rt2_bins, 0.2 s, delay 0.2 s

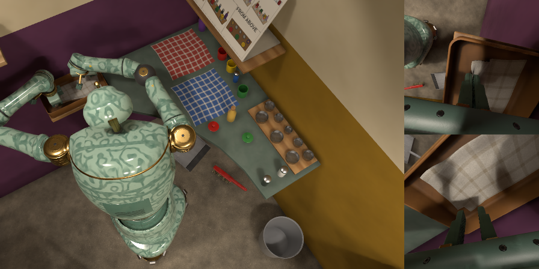R 563 185 67, 36 10 -93, -4 99 9, 23. L 437 321 40, 6 3 -100, 91 40 6, 2. Base. Camera -414 -213 1451, 40 -8 -91, -12 -99 3

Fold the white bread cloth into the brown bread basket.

0 131 131 127 121 122 153 187 128 128 128 128 128 128 252 128 128 128
